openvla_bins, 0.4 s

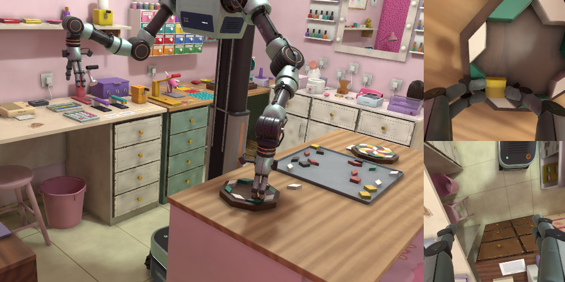R -597 -263 1771, -8 94 33, 62 31 -72, 126, tips 0 -75 146, 12 74 147, -12 74 147. L 157 181 1330, -8 94 33, 30 -29 91, 26, tips 0 24 130, 12 -20 131, -12 -20 131. Base. Camera 629, 8 -94 -33

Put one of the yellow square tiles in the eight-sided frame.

128 128 128 128 128 128 255 128 128 128 128 128 128 128 128 128 128 129 129 128 128 128 53 128 137 132 128 122 130 128 122 130 128 128 128
